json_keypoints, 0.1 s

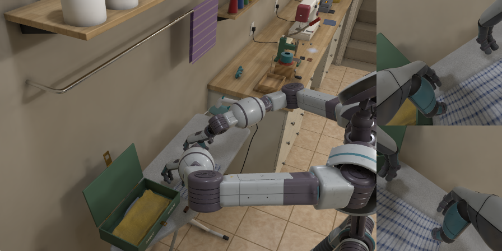R 755 -110 938, -3 -1 -100, 100 5 -3, 50, tips 21 23 153, 30 93 154, 6 93 154. L 742 104 936, -2 1 -100, -100 -4 2, 50, tips 21 -23 153, 30 -93 154, 6 -93 154. Base. Camera 92 1224 2210, 38 -72 -59, -88 -48 2
{"right": {"points": [758.0, -109.8, 1057.7, 720.1, -112.4, 938.7, 789.8, -108.6, 936.9], "thumb": [21.3, 23.0, 153.0], "index": [30.1, 93.0, 154.4], "middle": [5.6, 93.3, 154.5]}, "left": {"points": [745.1, 103.3, 1056.2, 707.6, 102.8, 937.0, 777.2, 105.6, 935.5], "thumb": [21.0, -23.1, 153.1], "index": [30.1, -93.2, 154.3], "middle": [5.7, -93.2, 154.3]}, "base": [0.0, 0.0, 0.000]}

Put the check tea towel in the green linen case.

{"right": {"points": [757.0, -109.0, 1034.7, 719.4, -111.7, 915.6, 789.2, -107.9, 914.0], "thumb": [21.4, 22.8, 153.0], "middle": [5.6, 93.4, 154.4]}, "left": {"points": [744.2, 102.5, 1034.2, 706.9, 101.8, 914.9, 776.6, 105.2, 913.5], "thumb": [21.1, -22.9, 153.1], "middle": [5.8, -93.2, 154.2]}, "base": [-0.1, 0.1, 0.000]}
